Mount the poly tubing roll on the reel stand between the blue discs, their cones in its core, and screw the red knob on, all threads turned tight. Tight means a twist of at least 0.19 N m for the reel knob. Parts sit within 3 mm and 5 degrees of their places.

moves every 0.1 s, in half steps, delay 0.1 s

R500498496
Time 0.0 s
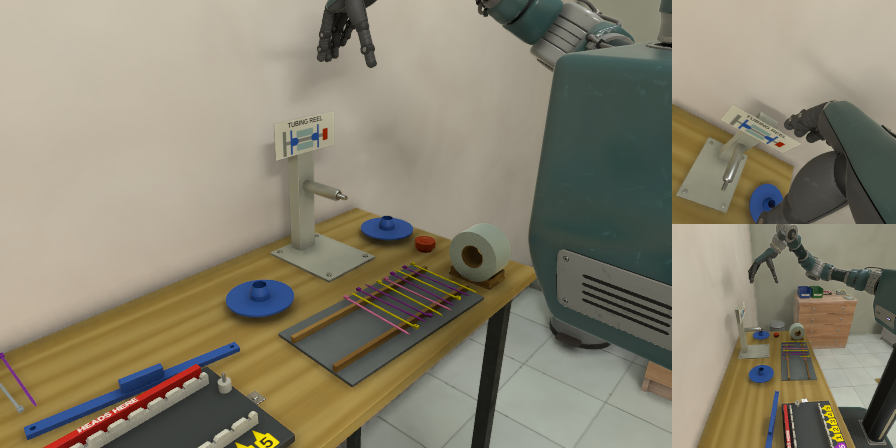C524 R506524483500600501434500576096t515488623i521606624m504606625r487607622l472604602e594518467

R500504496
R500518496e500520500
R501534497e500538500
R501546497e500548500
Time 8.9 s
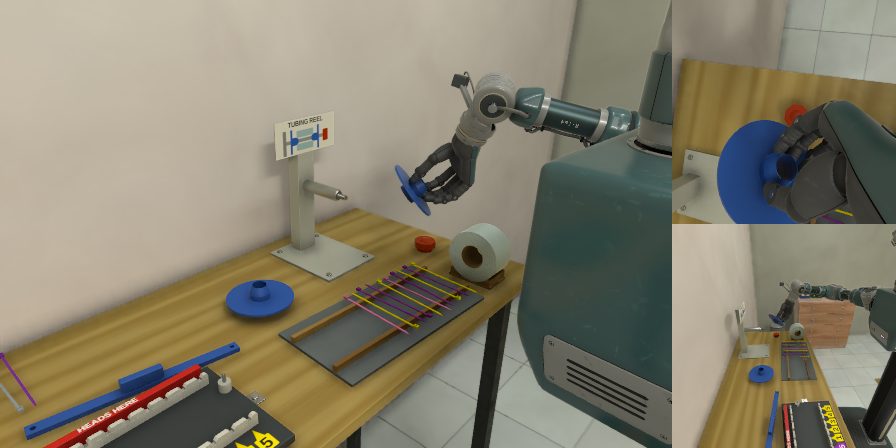C524 R542586497418556507553572545028t515526624i522569625m504570626r488562622l472564609e644558455

R476504475489524525500
R477504477488524523500
R475504478488524523500
R474506476488524523500
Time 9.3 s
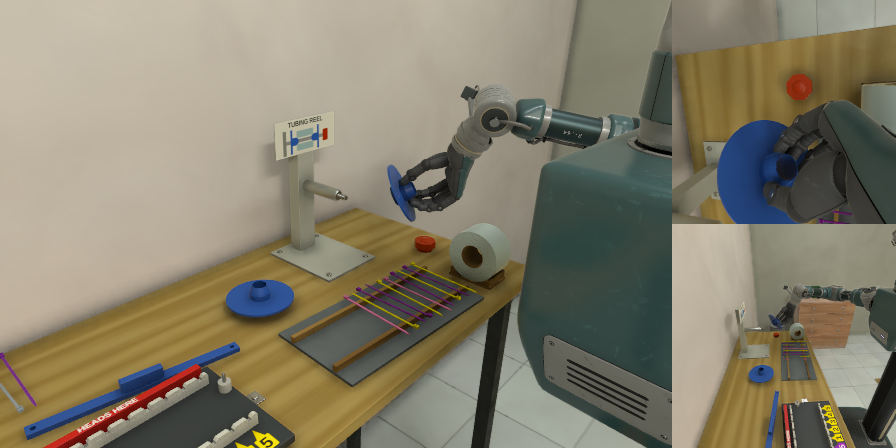C524 R536587493411541519545584529028t515526624i522569625m504570626r488562622l472564609e644560454

R476506475488524523500
R476506475489524525500
R474504476489524525500
R474504476488526523500
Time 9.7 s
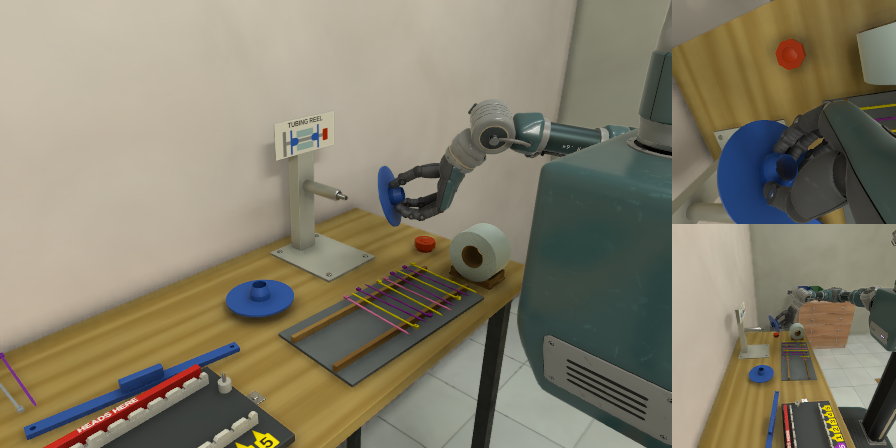C524 R531588489409526533532593515028t515526624i522569625m504570626r488562622l472564609e644563454

R473504474488526523500
R473504474488524523500
R474506476488524523500m500489496
R474504476488524523500
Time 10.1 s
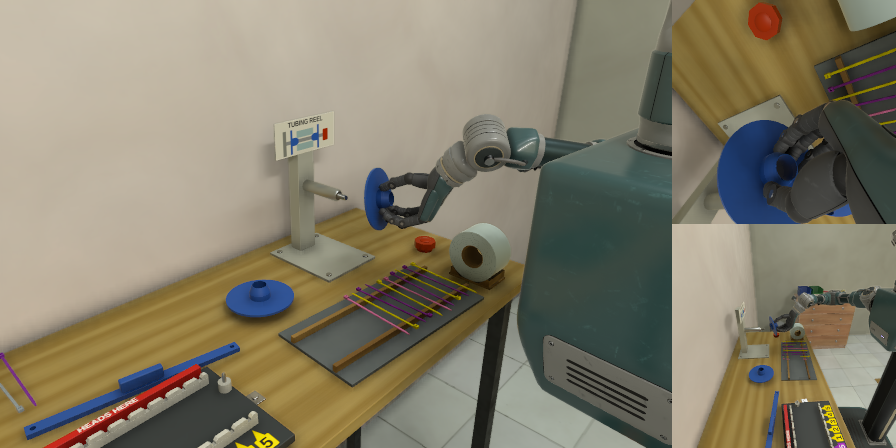C524 R525589485413514548517599502028t515526624i522569625m504570626r488562622l472564609e640568455

R473504474489524525500
R474504476490524522500
R475504478490524522500
R476504479491520520500
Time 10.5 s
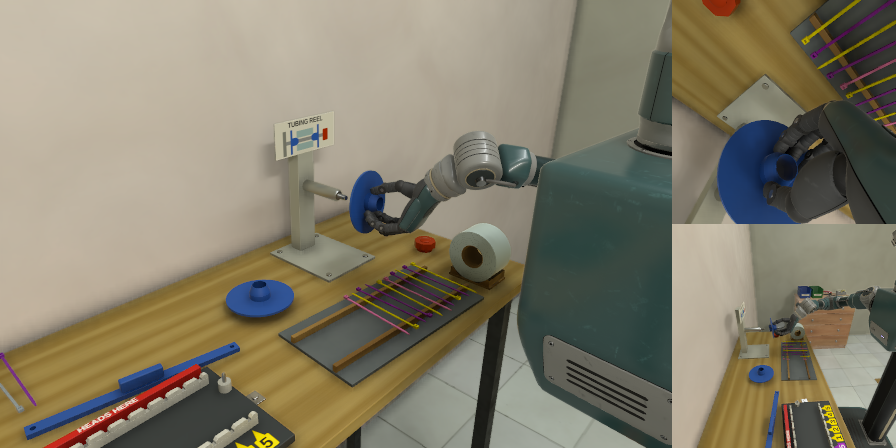C524 R520589481422504562499600492028t515526624i522569625m503569625r488562622l472564609e634577455

R481502484493516516500
R488500488496510509500
R496500493498504504500
hold
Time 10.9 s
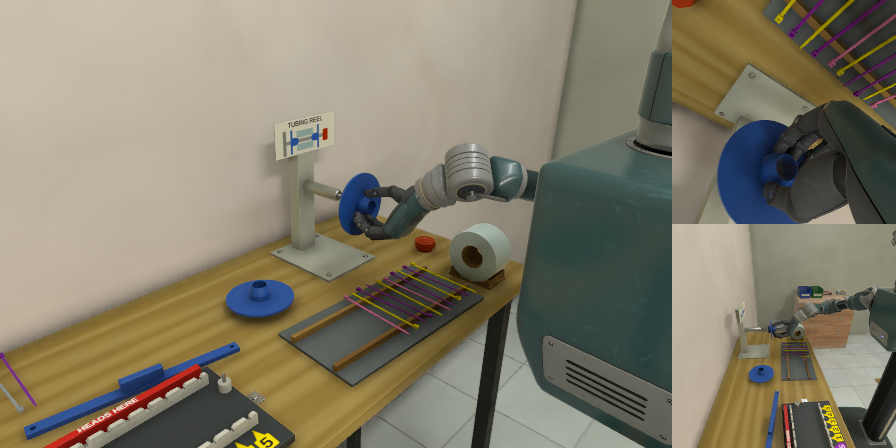C524 R517590479427500568490599489028t515526624i522569625m503569625r488562622l472564609e630581454

hold
hold
hold
R499500498
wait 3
R496498500503502501500
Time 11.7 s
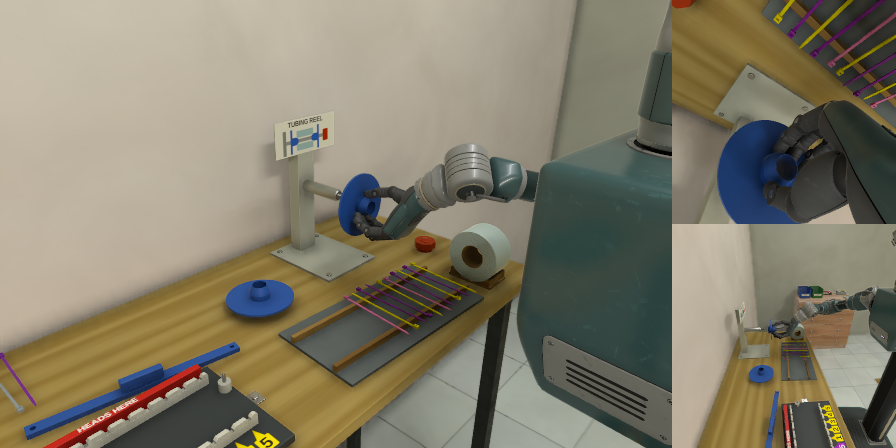C524 R517590479427500568490599489028t515526624i522569625m503569625r488562622l472564609e630581454

R490498506504502502500
R484496512e491498505
R483496515504500502500
R482496516
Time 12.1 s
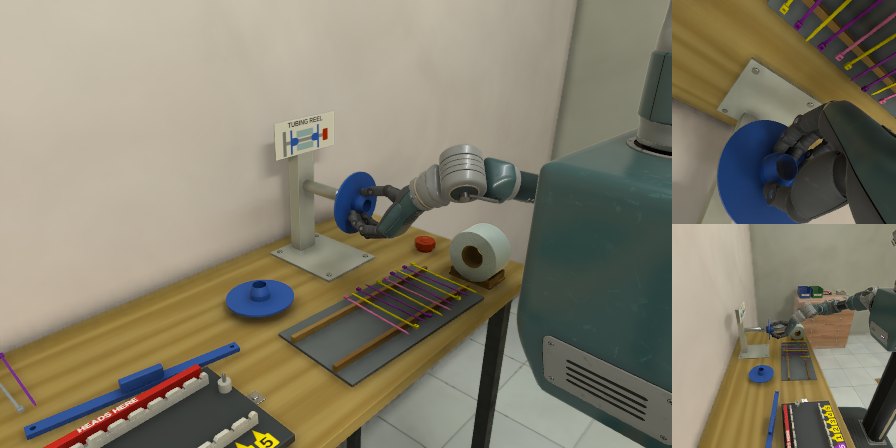C524 R514590482427497569488599491028t515526624i522569625m503569625r488562622l472564609e628582455

R480498514501500502500
R480498514
R484498512
R487498510
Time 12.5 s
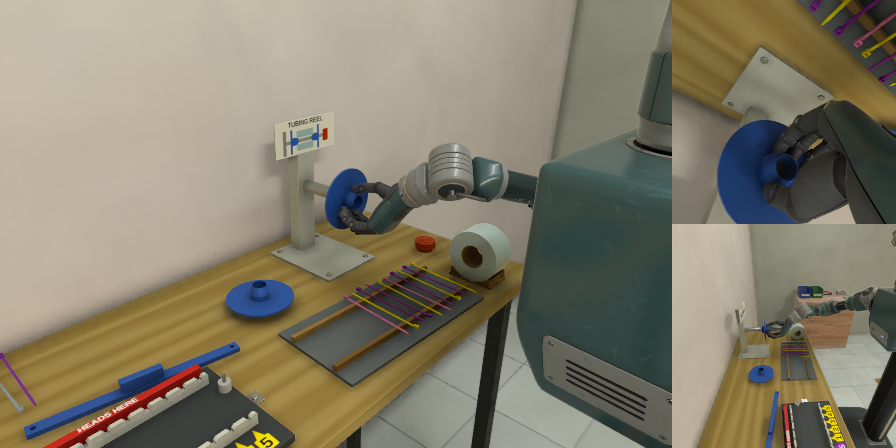C524 R510589486427497569488599492028t515526624i522569625m503569625r488562622l472564609e624583456

R487498510
R484498512
R478498518
R472498524
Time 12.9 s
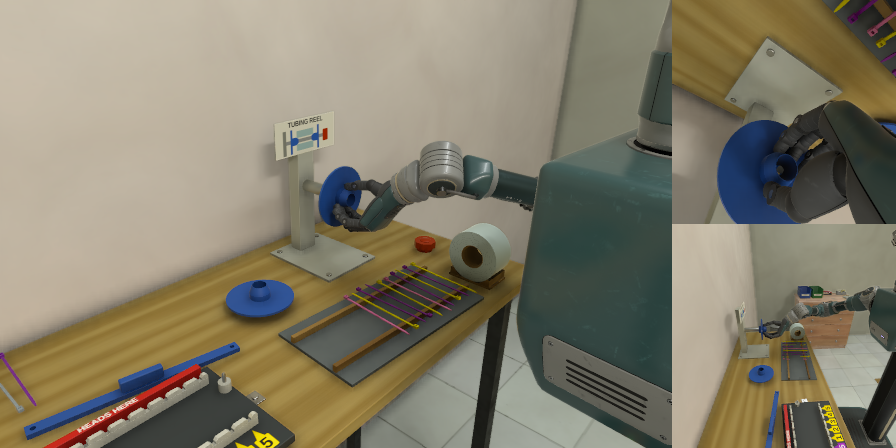C524 R506589489427497569488599492028t515526624i522569625m503569625r488562622l472564609e620584456

R467498527
R465498528t502525492i498482495m502489496
R466498530
R467500527
